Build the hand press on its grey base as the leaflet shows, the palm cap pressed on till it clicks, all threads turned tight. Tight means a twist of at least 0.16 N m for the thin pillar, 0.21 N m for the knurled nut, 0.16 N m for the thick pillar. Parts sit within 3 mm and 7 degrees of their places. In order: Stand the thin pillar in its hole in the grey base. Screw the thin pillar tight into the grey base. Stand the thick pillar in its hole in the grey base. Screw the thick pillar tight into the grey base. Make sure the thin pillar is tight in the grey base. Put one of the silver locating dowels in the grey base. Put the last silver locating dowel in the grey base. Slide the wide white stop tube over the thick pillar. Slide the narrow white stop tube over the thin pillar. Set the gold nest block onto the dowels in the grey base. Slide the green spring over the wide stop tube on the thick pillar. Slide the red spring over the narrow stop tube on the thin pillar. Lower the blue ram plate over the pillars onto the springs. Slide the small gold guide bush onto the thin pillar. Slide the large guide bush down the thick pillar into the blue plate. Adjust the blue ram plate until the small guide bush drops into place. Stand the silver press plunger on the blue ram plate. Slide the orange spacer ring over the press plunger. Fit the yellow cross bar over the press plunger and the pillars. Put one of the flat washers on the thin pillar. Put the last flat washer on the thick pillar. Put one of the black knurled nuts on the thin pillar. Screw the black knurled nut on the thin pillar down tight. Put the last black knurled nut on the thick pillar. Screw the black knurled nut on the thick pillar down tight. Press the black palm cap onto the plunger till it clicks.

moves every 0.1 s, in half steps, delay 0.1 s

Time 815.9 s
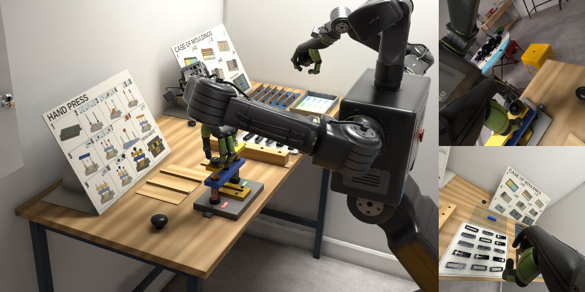C525 R572648702500600500429500570015t517526606i517568608m507544574r490540566l479539560e659632693 L500669583500600500434500575039t516481625i524426625m506426625r490459562l478461555e497609532

L502486495500504500500t499499500r500500502l500500503
L502474495t499499500r500500502e506480499
L503462496l500500502e512464501
L501456497r500500502e514460502
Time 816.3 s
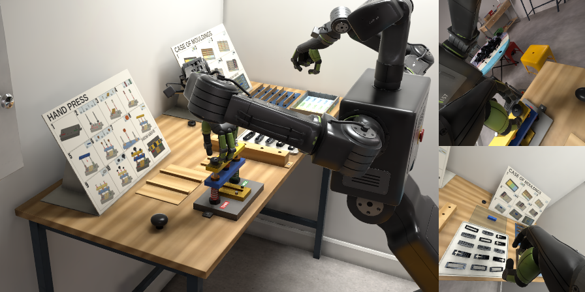C525 R572648702500600500429500570015t517526606i517568608m507544574r490540566l479539560e659632693 L501664582500600500435500576037t515480625i524427625m507427625r490459565l478461558e499605532

L501454497r500501501l501500501
L501466497
hold
hold
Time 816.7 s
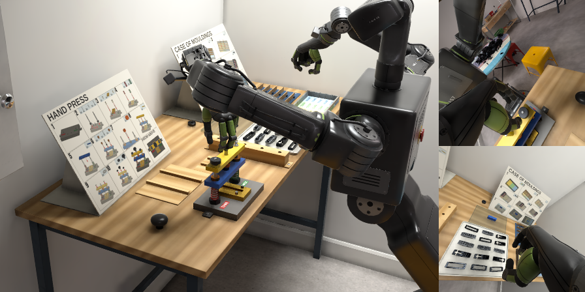C525 R572648702500600500429500570015t517526606i517568608m507544574r490540566l479539560e659632693 L501658582500600500435500576037t515479625i524427625m507427625r490460566l479461559e500601532

L501496497
L501478497
L501458497e512474503
L501452497e520458506
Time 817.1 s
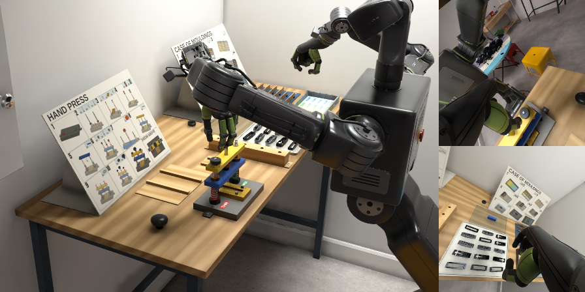C525 R572648702500600500429500570015t517526606i517568608m507544574r490540566l479539560e659632693 L500654582500600500435500576037t515479625i524427625m507427625r490460566l479461559e501599532

L504456498e525454506
L501472497e515472504
L501490497e505490502
hold
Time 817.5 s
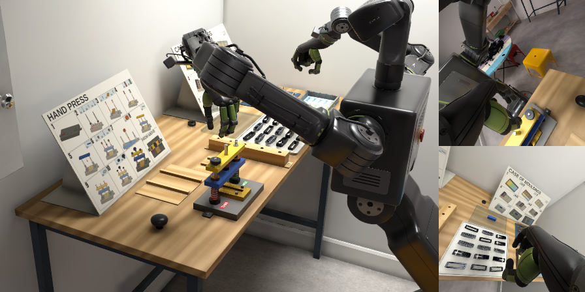C525 R572648702500600500429500570015t517526606i517568608m507544574r490540566l479539560e659632693 L501648582500600500435500576037t515479625i524427625m507427625r490460566l479461559e505593533

hold
hold
L501498497 B502494500
B506485500
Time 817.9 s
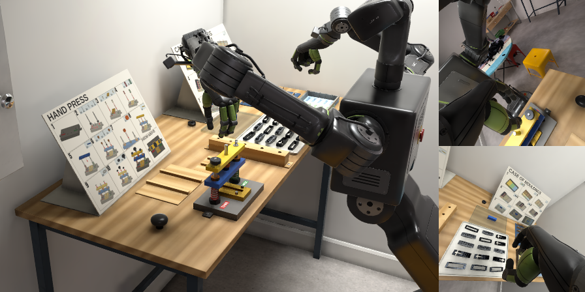C525 R572648702500600500429500570015t517526606i517568608m507544574r490540566l479539560e659632694 L501648582500600500435500576037t515479625i524427625m507427625r490460566l479461559e505593534

B510474499
L502500508500502500500 B513464499
B516455499
B519448499
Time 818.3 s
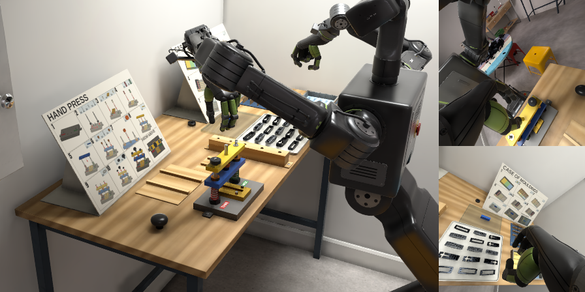C525 R573648718500600500429500570015t517526606i517568608m507544574r490540566l479539560e661632709 L502648598500600500436500577037t515479625i524427625m507427625r490460566l479461559e506593549

L501498502 B521444499
B521443499
L499498498 B521444498
B520446498
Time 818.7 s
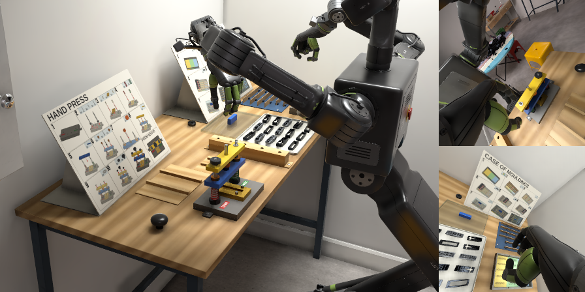C525 R576648745500600500429500571015t517526606i517568608m507544574r490540566l479539560e663632735 L504648625500600500436500577037t515479625i524427625m507427625r490460566l479461559e508593575

B518451499
B515458499
B512466499
B509476500
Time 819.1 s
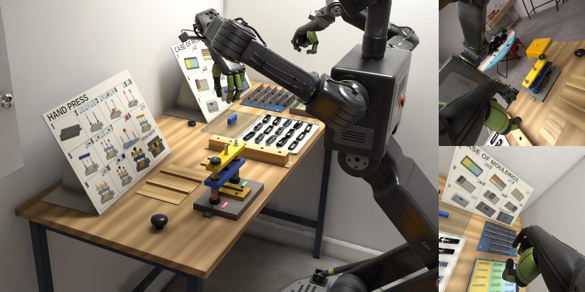C525 R578649765500600499430500571015t517526606i517568608m507544574r490540566l479539560e665632754 L506648645500600500436500577037t515479625i524427625m507427625r490460566l479461559e510593594

B505487500
hold
hold
hold
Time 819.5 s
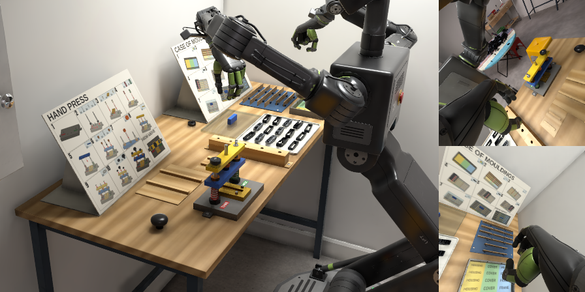C525 R579648767500600500430500571015t517526606i517568608m507544574r490540566l479539560e665632758 L506648648500600500436500577037t515479625i524427625m507427625r490460566l479461559e510593598

hold
hold
hold
hold
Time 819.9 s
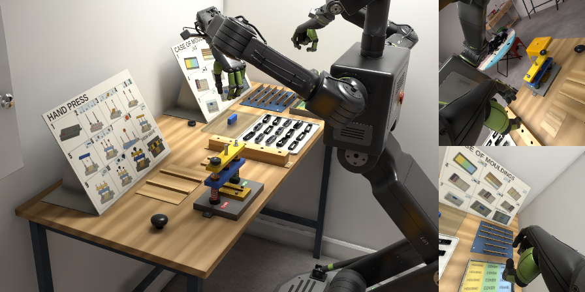C525 R579648768500600500430500571015t517526606i517568608m507544574r490540566l479539560e666632758 L506648649500600500436500577037t515479625i524427625m507427625r490460566l479461559e510593599

hold
L493508514500480500500t500503500i500496500m500497500
L488518535500456500500
L480528552500438500500t500503500i500497500e494522534
